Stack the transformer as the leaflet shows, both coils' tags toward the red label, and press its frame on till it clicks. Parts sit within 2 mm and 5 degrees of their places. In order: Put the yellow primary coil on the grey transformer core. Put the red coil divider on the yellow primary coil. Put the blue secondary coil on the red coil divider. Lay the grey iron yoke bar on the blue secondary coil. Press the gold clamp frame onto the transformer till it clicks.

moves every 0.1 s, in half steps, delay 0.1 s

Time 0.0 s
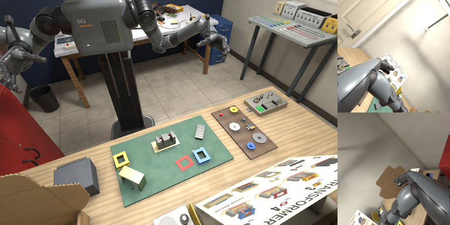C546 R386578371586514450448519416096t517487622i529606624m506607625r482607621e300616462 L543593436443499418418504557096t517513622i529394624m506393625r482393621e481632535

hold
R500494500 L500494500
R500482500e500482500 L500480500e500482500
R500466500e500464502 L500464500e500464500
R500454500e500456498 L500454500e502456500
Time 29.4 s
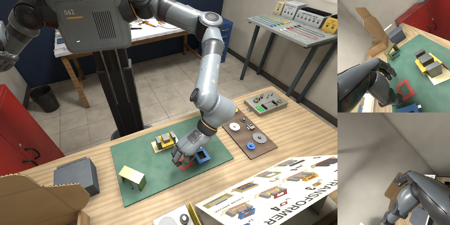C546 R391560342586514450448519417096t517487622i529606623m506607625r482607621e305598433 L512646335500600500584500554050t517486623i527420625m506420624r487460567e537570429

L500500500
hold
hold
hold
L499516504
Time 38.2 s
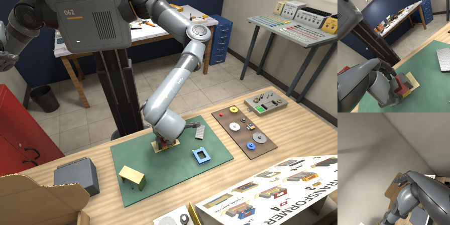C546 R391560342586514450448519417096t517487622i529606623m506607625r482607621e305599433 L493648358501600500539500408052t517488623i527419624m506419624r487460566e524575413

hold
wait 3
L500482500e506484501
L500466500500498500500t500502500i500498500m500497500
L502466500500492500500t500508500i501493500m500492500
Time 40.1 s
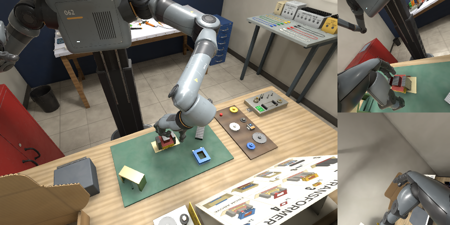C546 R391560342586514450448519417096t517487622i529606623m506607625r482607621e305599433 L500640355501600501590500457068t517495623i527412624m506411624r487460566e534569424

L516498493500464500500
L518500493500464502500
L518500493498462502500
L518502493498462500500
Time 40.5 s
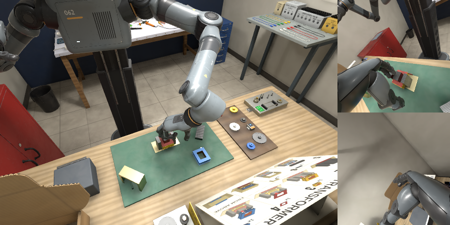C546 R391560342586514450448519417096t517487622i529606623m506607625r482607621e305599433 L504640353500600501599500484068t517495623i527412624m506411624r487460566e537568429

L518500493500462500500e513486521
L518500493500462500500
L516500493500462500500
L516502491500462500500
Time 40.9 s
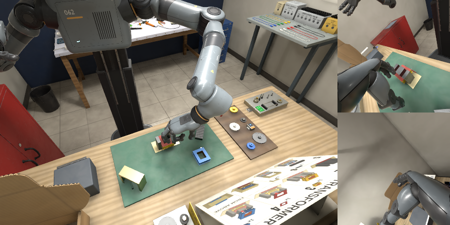C546 R391560342586514450448519417096t517487622i529606623m506607625r482607621e305599433 L508640351500600501599500513068t517495623i527412624m506411624r487460566e540566435

L518502493500462500500
L518502493500462500500
L518502493498464500500
L518502493498462500500
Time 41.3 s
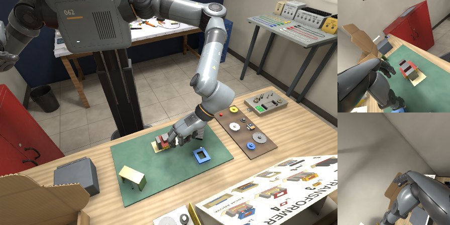C546 R391560342586514450448519417096t517487622i529606623m506607625r482607621e305599433 L511640349500600501591500541068t517495623i527412624m506411624r487460566e542564440

L518502493500462500500
L518502493500462500500
L516502493500462500500
L516502493500464500500e504482511
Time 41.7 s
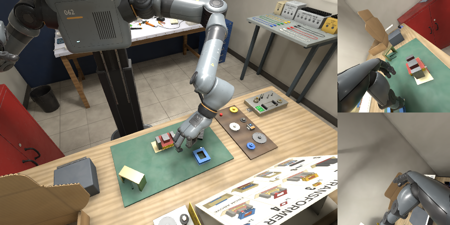C546 R391560342586514450448519417096t517487622i529606623m506607625r482607621e305599433 L515641347500600500575500566068t517495623i527412624m506411624r487460566e543561444

L516502493500464500500e504478511
L518502491498462500500
L516504493498462500500
L518504493500462500500
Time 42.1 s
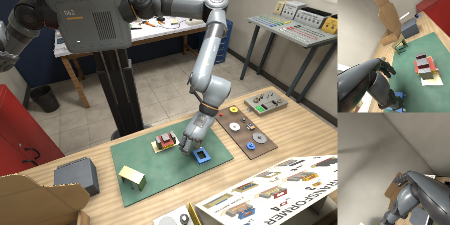C546 R391560342586514450448519417096t517487622i529606623m506607625r482607621e305599433 L519641346500600500554500584068t517495623i527412624m506411624r487460566e544557446

L518504493500462500500
L516504493500462500500
L515504495500462500500
L516504493500462500500
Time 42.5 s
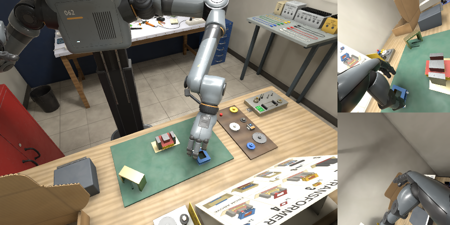C546 R391560342586514450448519417096t517487622i529606623m506607625r482607621e305599433 L522642344500600500528500596068t517495623i527412624m506411624r487460566e544558448

L516504493500462500500
L516504493500462500500
L513506494500460500500
L513506494500462500500
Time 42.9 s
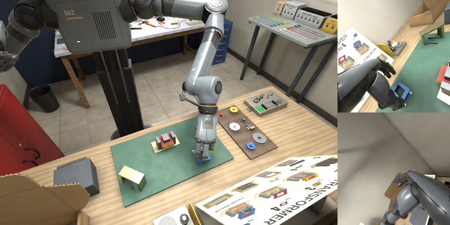C546 R391560342586514450448519417096t517487622i529606623m506607625r482607621e305599433 L526643342500600500499500600068t517495623i527412624m506411624r487460566e544563449

L513506494500464500500
L509506496500468500500
L507506497498474500500
L504506499500480500500
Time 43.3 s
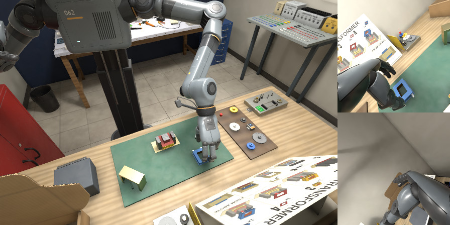C546 R391560342586514450448519417096t517487622i529606623m506607625r482607621e305599433 L528644341499600500473500596068t517495623i527412624m506411624r487460566e543567448

L502504498500486498500
L500500498500492498500
L500502500500494500500
L500500500
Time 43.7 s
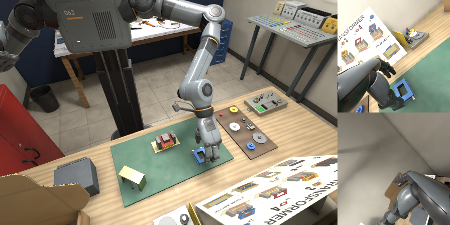C546 R391560342586514450448519417096t517487622i529606623m506607625r482607621e305599433 L529645341500600500464500593068t517495623i527412624m506411624r487460566e543569448

hold
hold
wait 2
L497512504
L495526507
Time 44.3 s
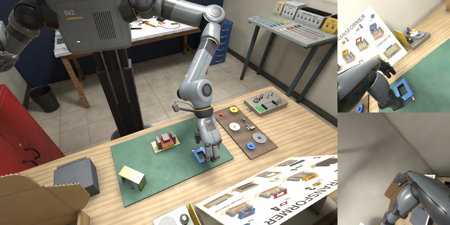C546 R391560342586514450448519417096t517487622i529606623m506607625r482607621e305599433 L529645341500600500463500593068t517495623i527412624m506411624r487460566e543570448

L497536508
L497538504t500495500i500504500m500503500
L498532502t500492500i499506500m500508500
L500524500m500510500
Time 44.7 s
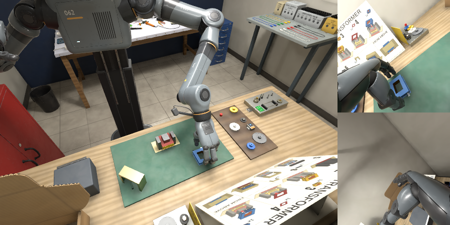C546 R391560342586514450448519417096t517487622i529606623m506607625r482607621e305599433 L528653342500600500463500593064t517494623i527413624m506412625r487460566e542574447

L500514500t500494500i499506500m500505500
Lt500499500i500501500m500500499
Lt500492500i500504500m500503499r500500499
Lt501484499i500507500m500507499r500500497
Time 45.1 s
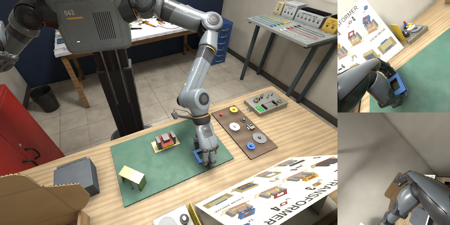C546 R391560342586514450448519417096t517487622i529606623m506607625r482607621e305599433 L528655342500600500463500593055t517488623i527417624m506417624r487460566e541575447

Lt501480498i499510500m500510499
Lr500500497
Lt501480497i499512499m500511498r500500497
hold
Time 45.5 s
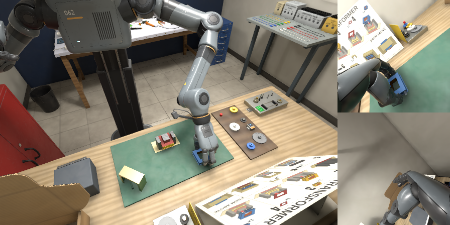C546 R391560342586514450448519417096t517487622i529606623m506607625r482607621e305599433 L528655342500600500463500593052t516486623i527418625m506418624r487459563e541575447

Lr500500497
Li499511499r500500497
L500498502
L498484502t502480497r500499497
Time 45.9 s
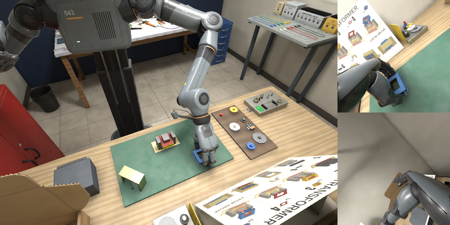C546 R391560342586514450448519417096t517487622i529606623m506607625r482607621e305599433 L528655342500600500463500593052t516486623i527418625m506418624r487459559e541575447

L496466501
L476448508
L452440520500498500500
L431444532r500499499e508470512
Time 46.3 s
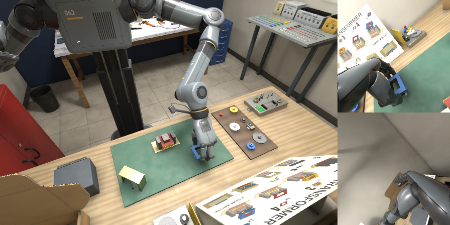C546 R391560342586514450448519417096t517487622i529606623m506607625r482607621e305599433 L523646345500600500463500593052t516487624i527418625m506418624r487458557e543570450

L418452538
L412462539
L412474539502498500500
L421484535
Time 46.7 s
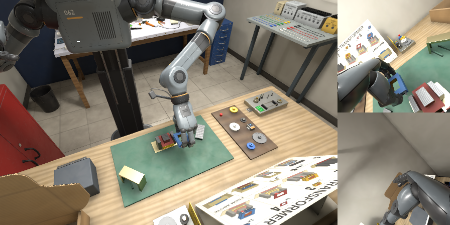C546 R391560342586514450448519417096t517487622i529606623m506607625r482607621e305599433 L504637353500600499462501592052t516487624i527418625m506418624r486458556e543568451

L436494527
L454506520
L471514513500500500500
L486514508
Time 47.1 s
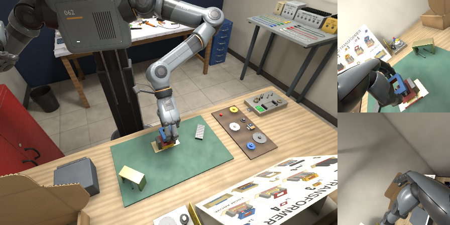C546 R391560342586514450448519417096t517487622i529606623m506607625r482607621e305599433 L494638358500600499461501592052t516487624i527418625m506418624r486458556e542573449

L495510503
L500504500
hold
hold
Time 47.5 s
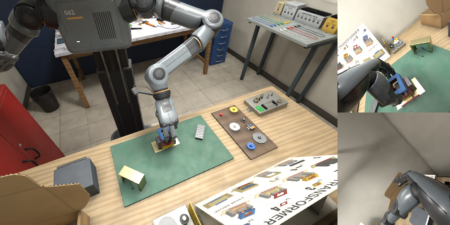C546 R391560342586514450448519417096t517487622i529606623m506607625r482607621e305599433 L493640358500600500461500592052t516487624i527418625m506418624r486458556e542574449

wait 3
L500500500
hold
hold
L498502498500500502500
L499504496
L500506498
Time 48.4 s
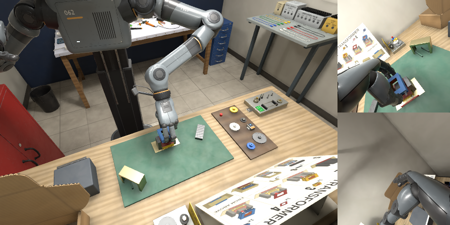C546 R391560342586514450448519417096t517487622i529606623m506607625r482607621e305599433 L493640358499600499461500592052t516487624i527418625m506418624r486458556e542574449

L500508500498500500500
L500510500
L500510500
L500510502
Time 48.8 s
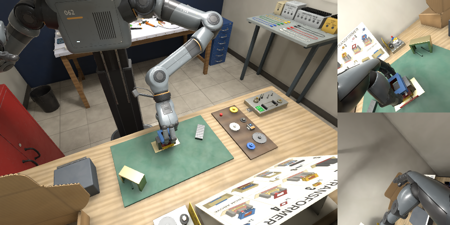C546 R391560342586514450448519417096t517487622i529606623m506607625r482607621e305599433 L493642357499600498461501592052t516487624i527419625m506418624r486458556e542575449

L500512502e498500498
Le500498498
hold
hold
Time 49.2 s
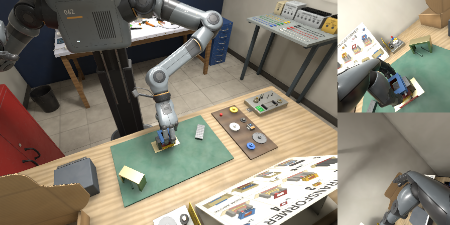C546 R391560342586514450448519417096t517487622i529606623m506607625r482607621e305599433 L493642357499600498461501592052t516486623i527419625m506418624r486458556e542575449

hold
L500502500
L500494500
L500492502500498500500
hold
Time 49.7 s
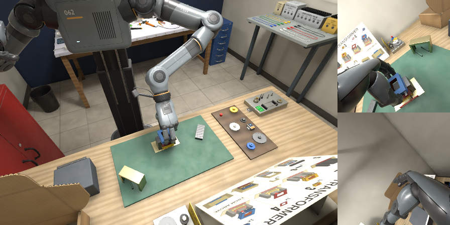C546 R391560342586514450448519417096t517487622i529606623m506607625r482607621e305599433 L493642357499600499461501592052t516487624i527419625m506418624r486458556e542574449

L497498504500498500500
L500502502
L500506500
L500508500
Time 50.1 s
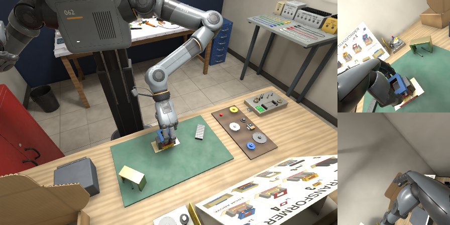C546 R391560342586514450448519417096t517487622i529606623m506607625r482607621e305599433 L493642358499600499460501592052t516487624i527419625m506418624r486458556e542575449

L500510500
L500508500
hold
L500500500
